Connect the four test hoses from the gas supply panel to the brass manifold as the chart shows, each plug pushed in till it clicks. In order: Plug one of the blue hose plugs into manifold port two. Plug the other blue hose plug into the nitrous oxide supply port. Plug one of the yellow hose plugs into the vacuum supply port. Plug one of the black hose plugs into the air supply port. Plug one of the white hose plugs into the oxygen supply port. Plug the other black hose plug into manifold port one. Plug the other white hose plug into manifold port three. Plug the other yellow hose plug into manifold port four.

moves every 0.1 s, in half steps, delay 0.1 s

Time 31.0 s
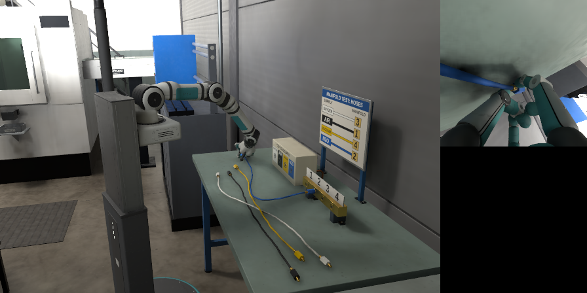C517 R534690799482571568482429568038t500528600i515496646m516521608r484522608l485496646e488573711

Ri501496502l498496502
Ri491500499l510501499
Ri482504489l517504490
hold
Ri485502489l513501490
Ri486500491l514499491
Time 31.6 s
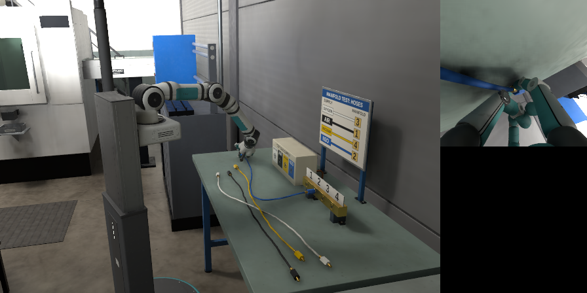C517 R534690799482571568482430569038t500528600i511499645m516521608r484522608l488499645e488573711

R500496497l514499492
hold
hold
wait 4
R500498494
hold
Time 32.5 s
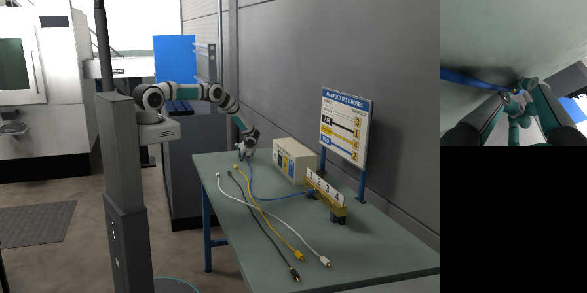C517 R534690799482571568482430569038t500528600i511498645m516521608r484522608l488497645e488573711

hold
hold
R503486494501506501500
R507472490504512502500
R513456488507518502500
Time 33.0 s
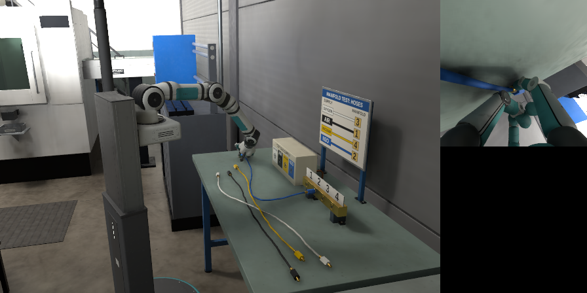C517 R534689799484570569484429569038t500528600i511498645m516521608r484522608l488497645e489570711

R515448481508522500500
R518448467508524500500
R518452455507526502500
R514466457504528502500
R508478459501532501500
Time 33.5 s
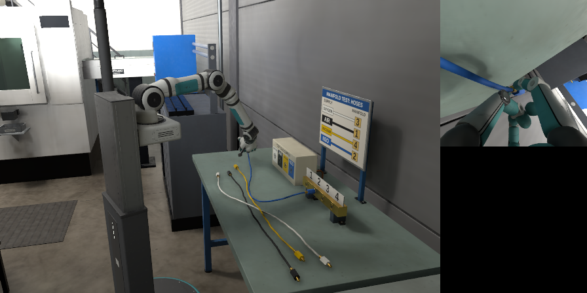C517 R540676791500565576499424565038t500528600i511498645m516521608r484522608l488497645e489553707

R506488448499534501500
R507490432499536501500
R508490421497538503500
R509492414497538503500
R509492414499538501500
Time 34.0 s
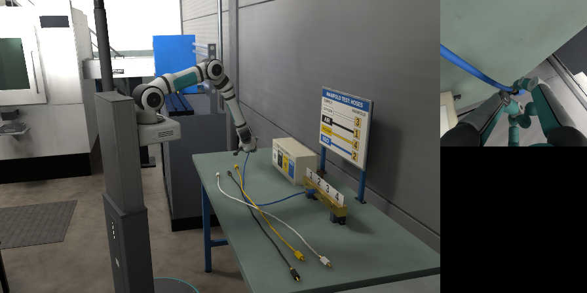C517 R542674775523567571522425563038t500528600i511498645m516521608r484522608l488497645e489541703

R508492415497538500500
R509492417496538501500
R509492417497538503500
R509492417499538501500
R509490417499540501500
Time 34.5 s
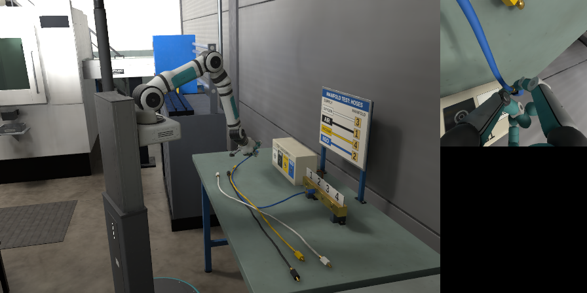C517 R546672752544569558544427553038t500528600i511499645m516521608r484522608l489496645e488533697

R509490417499540501500
R509492417496538501500
R509492417496538501500
R509492417499538501500
R511492418499538501500
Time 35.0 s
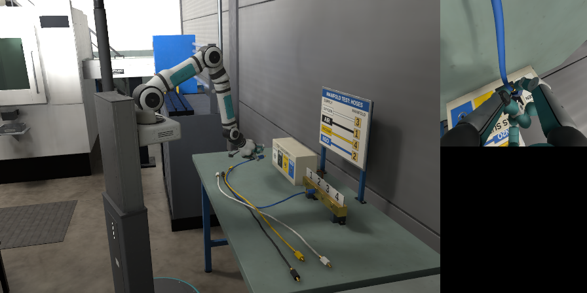C517 R549670730560571537561429535038t500528600i511499645m516521608r484522608l489495645e487527693

R511492421496536501500
R509494431496532501500
R507494444499528501500
R504494460500520500500
R502496473500512500500
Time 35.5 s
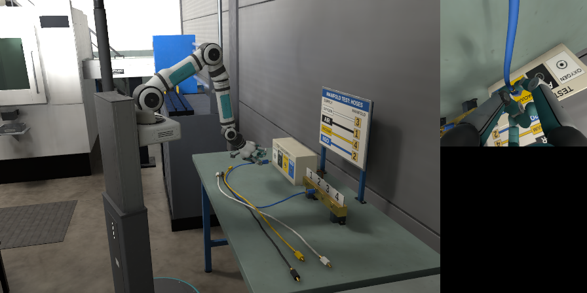C517 R552669712567572518570430517038t500528600i511499644m516521608r484522608l489495645e488525690

R500498486497506500500
hold
R499498499
hold
R502498496
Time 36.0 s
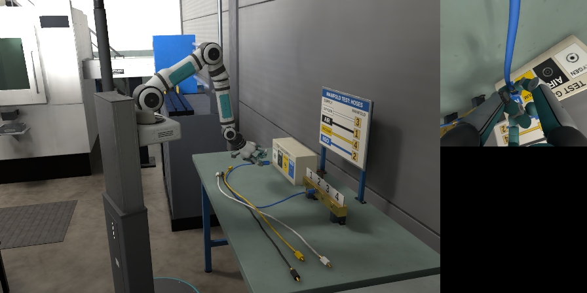C517 R552669709568572514570431515038t500528600i511499644m516521608r484522608l489495645e487525690

R510504490
R520512484
R533520474
R543526467503500500500
R549530462
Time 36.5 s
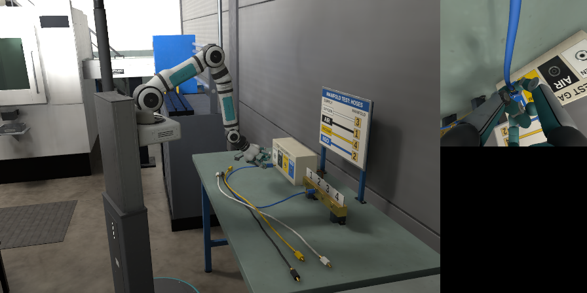C517 R559673705568572514570431515038t500528600i511499644m516521608r484522608l489495645e492530686

R552528462
R545524466
R536520471
R525514479
R517508486
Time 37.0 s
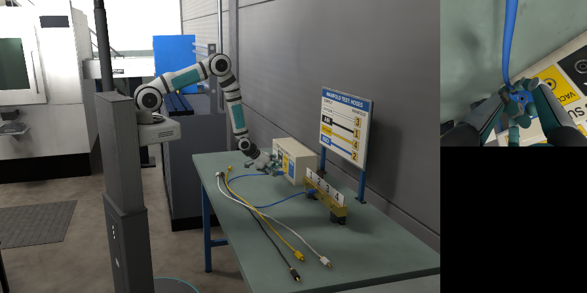C517 R570680697568572515570431514038t500528600i511499644m516521608r484522608l489495645e498538679

hold
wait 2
R499498499
hold
R499500499
hold
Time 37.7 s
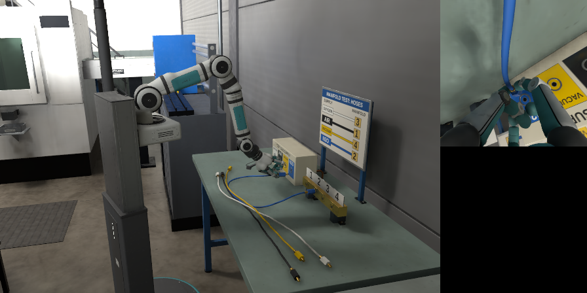C517 R571681696568572515570431514038t500528600i511499644m516521608r484522608l489495645e499539678

R497498500
hold
hold
R503488500
R504478502
R506474500
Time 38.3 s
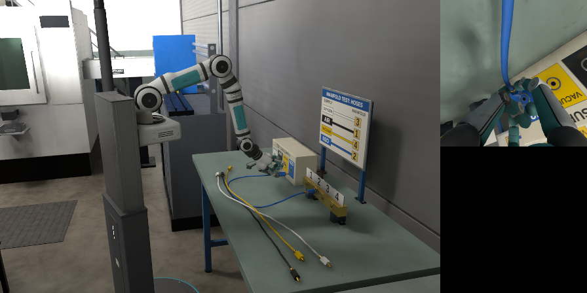C517 R572679696568572515570430514038t500528600i511499644m516521608r484522608l489495645e498537678

R507478502
R510484502
R513492502
R511496500
R510498499
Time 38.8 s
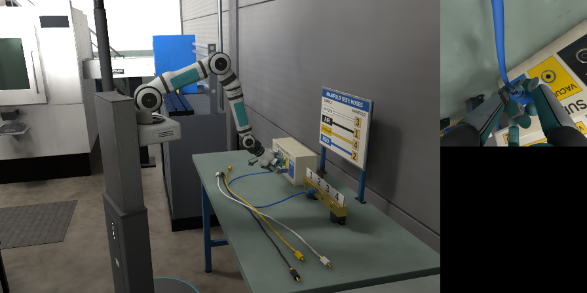C517 R575676697568572515570431514038t500528600i511499644m516521608r484522608l489495645e497535678

R507496496500492500500
R505496490500484500500
R505496487500480500500
R506496486500480503500
R506496486500480503500
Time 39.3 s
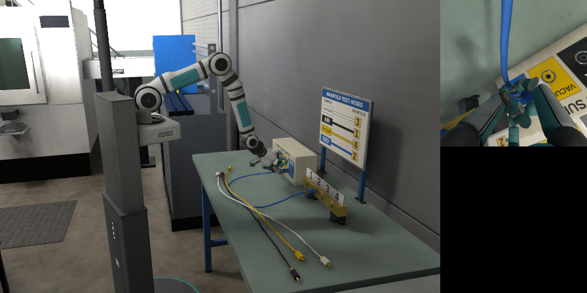C517 R576675695565573523569431524038t500528600i511499645m516521608r484522608l489494645e499535673

R507496487500480500500
R510496493500486500500
R513494499
R510494502501500499500
hold
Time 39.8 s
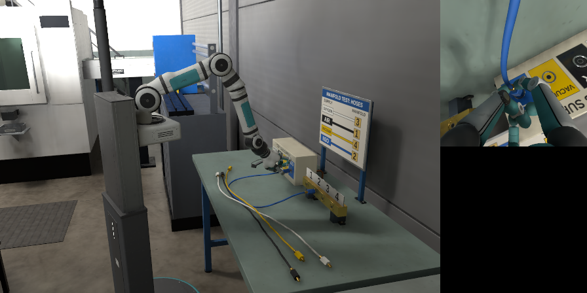C517 R577675694561573529567432530038t500528600i511497645m516521608r484522608l490492645e499536669

R507496502i485502491
hold
hold
hold
R508494500
R516492502
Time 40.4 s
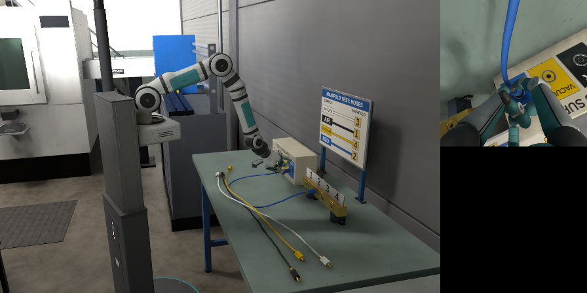C517 R578675694562573529567432530038t500528600i511497645m516521608r484522608l490492645e499536669

R520490503
R524490505
R527490505
R528488506
R530488505
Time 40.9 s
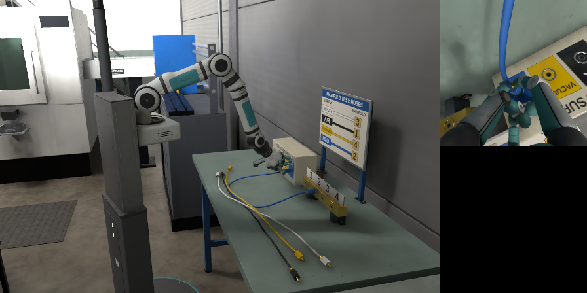C517 R580674695561574529567433531038t500528600i513493646m516521608r484522608l492487644e499536669

R530490505
hold
hold
R510498502
R499502499
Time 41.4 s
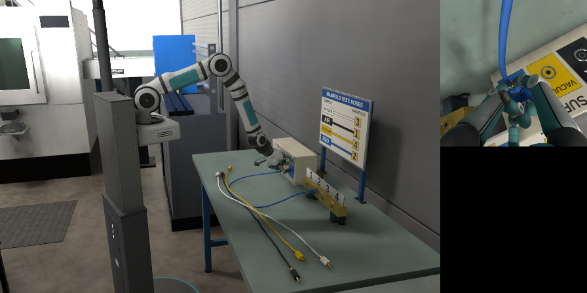C517 R581674695561574529567433531038t500528600i513492646m516521608r484522608l492486644e499536669

R490504495
R485504495
R487502495
Ri485499492l513503492
Ri485497492
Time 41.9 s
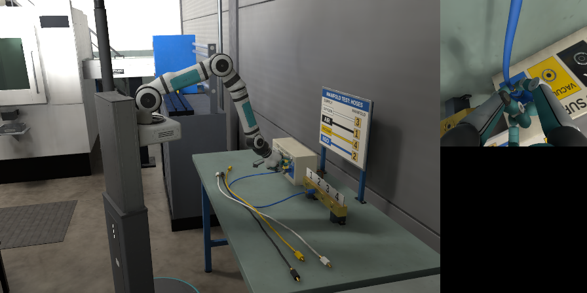C517 R579675695562573529566432530038t500528600i512500645m516521608r484522608l490494644e500536669

hold
Ri503498499l496499499
Ri509497500l491497500
hold
Ri509497500l491497500
Ri502498501l499501501
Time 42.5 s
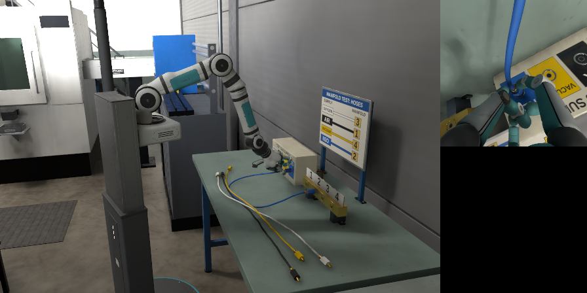C517 R578675694562573529566431530038t500528600i519498644m516521608r484522608l483492644e499536669

Ri497498502l502502502
Ri495499502l505504501
Ri495499501l503503501
hold
hold
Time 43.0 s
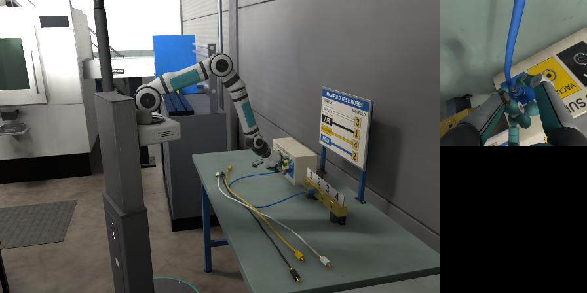C517 R579675694562573529566432530038t500528600i517495647m516521608r484522608l484495646e499536669

R486486497501494499500
R473474495502490496500
R455458493502484493500
R441452498503478492500
R432456512504472493500
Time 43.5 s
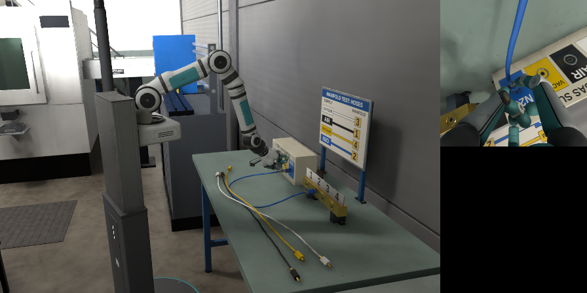C517 R572669694562570535561429535038t500528600i516495646m516521608r484522608l484495646e496528666

R427470531504470496500l500500501
R422486549501470499500
R421496562500470500500
R419502566500468500500
R416504563501468501500
